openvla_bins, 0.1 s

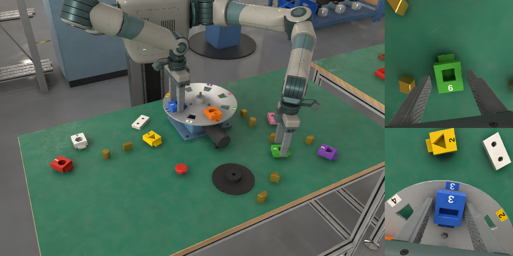R -62 -91 1379, -3 79 61, -45 -55 70, 59. L 334 69 1319, -2 79 61, 4 61 -79, 66. Base. Camera 1717, 2 -79 -61

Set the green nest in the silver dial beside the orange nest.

127 122 123 128 127 127 117 128 132 130 128 128 128 131 128 128 128
